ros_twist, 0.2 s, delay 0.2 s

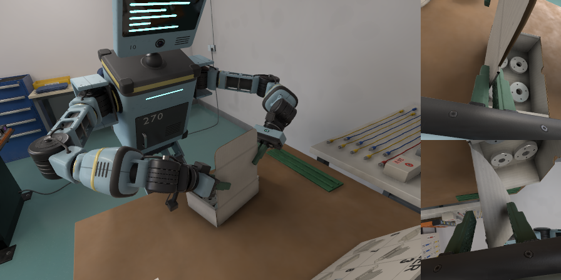R 589 -74 161, -7 82 -57, -100 -9 0, 46. L 575 85 157, 7 -81 -58, -100 -9 0, 7. Base. Camera 1008 -389 575, -72 51 -46, 61 79 -9

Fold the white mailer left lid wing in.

right_twist: {linear: {x: 0.039, y: -0.143, z: 0.138}, angular: {x: -0.33, y: -0.13, z: -0.03}}
right_gripper: {position: 0.076}
left_twist: {linear: {x: 0.000, y: 0.000, z: 0.000}, angular: {x: 0.00, y: 0.00, z: 0.00}}
left_gripper: {position: 0.007}
cmd_vel: {linear: {x: 0.000, y: 0.000}, angular: {z: 0.00}}
